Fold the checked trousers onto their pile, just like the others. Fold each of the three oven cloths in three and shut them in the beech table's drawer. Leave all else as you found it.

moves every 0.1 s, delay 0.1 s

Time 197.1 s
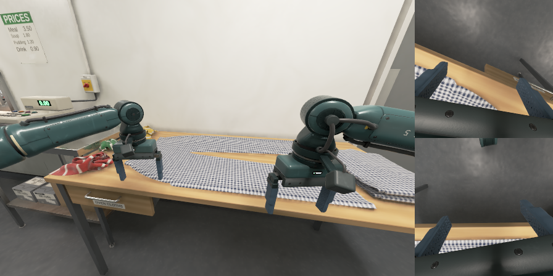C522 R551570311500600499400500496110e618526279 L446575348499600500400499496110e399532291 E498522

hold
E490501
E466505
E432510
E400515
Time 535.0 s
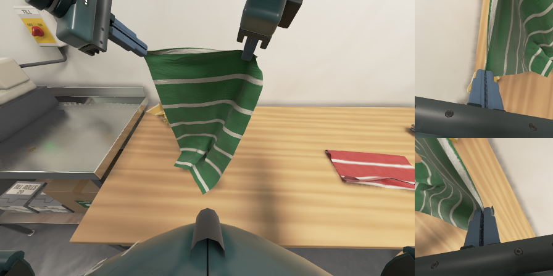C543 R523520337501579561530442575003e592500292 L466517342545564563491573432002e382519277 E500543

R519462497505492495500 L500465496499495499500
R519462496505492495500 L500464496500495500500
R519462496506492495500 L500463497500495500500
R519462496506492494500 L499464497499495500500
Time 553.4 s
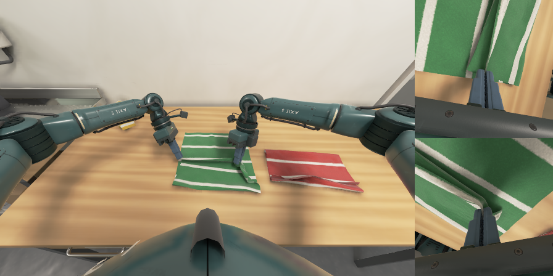C543 R529609331489594468575529560003e594546303 L474607338539584463500460409002e406551301 E500543

R500477486502492502500 L498475485504500500500
R499479483503490502500 L498476482e482485489
R499479482503488503500e509488495 L498476480502500500500e490490495
R499480479503487504500 L499477477e484487489
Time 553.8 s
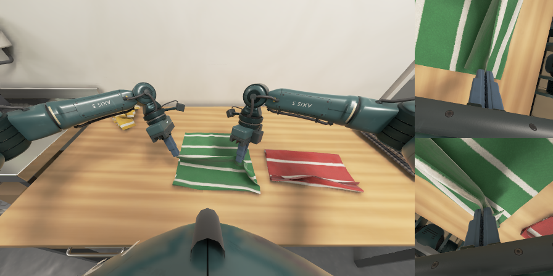C543 R529598325489595471566529569003e598541301 L474596332539586468501465406002e399544298 E500543

R499481478503487504500 L498478475502500500500e485487489
R499483476503487504500 L498480474502500500500
R499486476503487503500 L499483473502500500500
R499490476503487503500 L499489472501500500500
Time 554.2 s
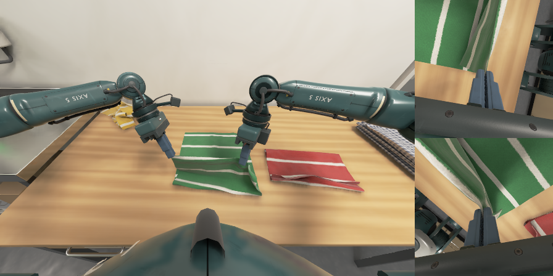C543 R529590315489596474550528582003e602537298 L473586322539588471501468405002e392539293 E500543

R499494477502487504500 L499493472501500500500
R499499476502487504500 L499498471
R499502476501487503500 L499502470
R499504476501487503500 L498505468
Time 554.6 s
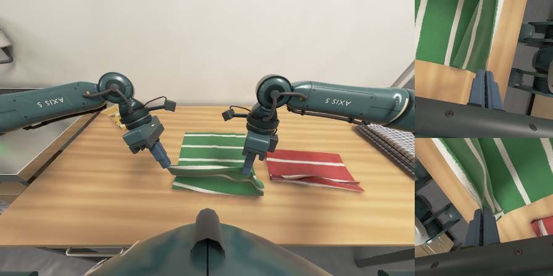C543 R528587305489596475532527591003e605536296 L473583309539588473501470405002e387538287 E500543

R499505477501487503500 L498506468
R499507477501487503500 L499508470
R499509478501488503500 L499511472e491501489
R499513480500489503500 L498515474499500500500
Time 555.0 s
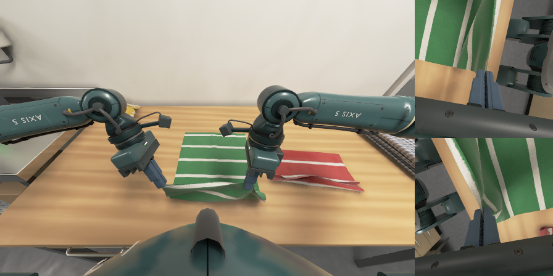C543 R528589295489596475512526596003e607538295 L472585296539588473501470405002e382539282 E500543

R499516482499491503500 L498518478498500500500
R499516486499493502500 L499517483
R499512491500496501500 L499514489
R499506495500498500500 L500507495499500500500
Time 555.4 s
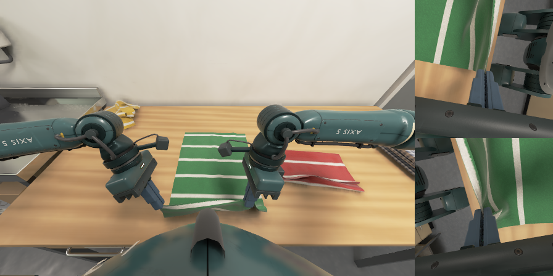C543 R527595287489596473498527596003e608542294 L472592286539587471501468405002e380542278 E500543

R500502498500499500500
L500500500
hold
hold
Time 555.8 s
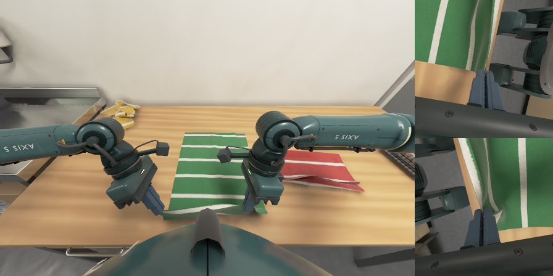C543 R527597286489596473496527596003e608543294 L472594285539587470501468405002e380542278 E500543

hold
R500500501 L500500501
R500498505 L500498506499500500500
R500496510499500500500 L501495512498500500500
R500494516498500501500 L501493519496500500500
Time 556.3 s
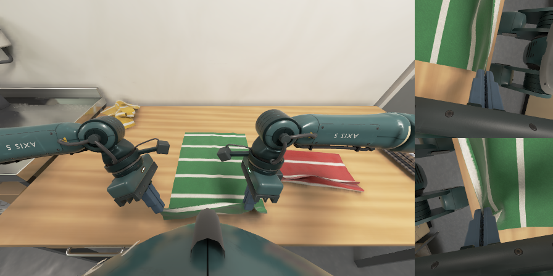C543 R527596287489596473496527596003e608543295 L472594287539587469501467406002e380542278 E500543

R501494520 L501492524495500500500
R501495521499501500500 L501494526496500499500
R500496522498502499500 L501495527497500499500
R500497522498503499500 L501497527498500500500
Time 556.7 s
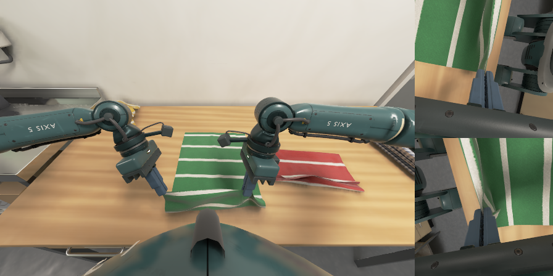C543 R527594296488595471497529596003e607542295 L472591297539585464500461408002e383542283 E500543

R501498522499504499500 L502498528498500500500e512495514
R502499521499505498500e495496504 L502498528e512496513
R501500521498505498500e493497505 L501499527499500500500
R501502521498506498500e493498505 L501502526
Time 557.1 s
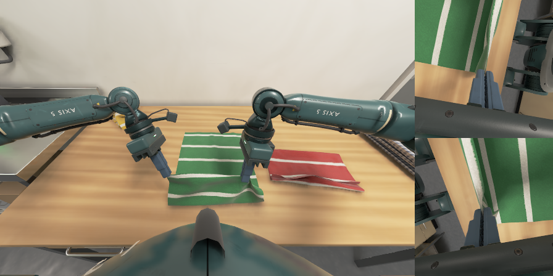C543 R528593305489594469504532595003e605541297 L473589309539584462500459409002e388541288 E500543

R501504522498508498500 L502505527498500500500
R502507521498509497500 L502509526
R502510521498509497500 L502512525498500500500
R502512520497508497500 L502513524498500500500
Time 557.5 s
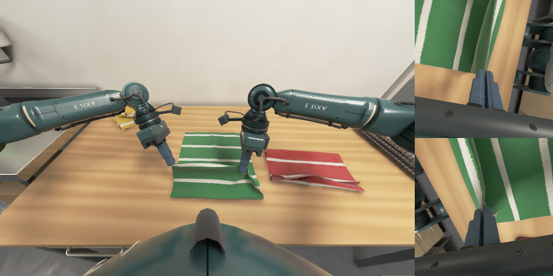C543 R528595314489594467517535592003e602541299 L473592320539583460500456410002e394543294 E500543

R502512520497509497500 L503514523498500500500
R504513520497510496500 L504516523498500500500
R504514520498510496500 L505517521498500500500
R504516519498510496500 L505518520498500500500
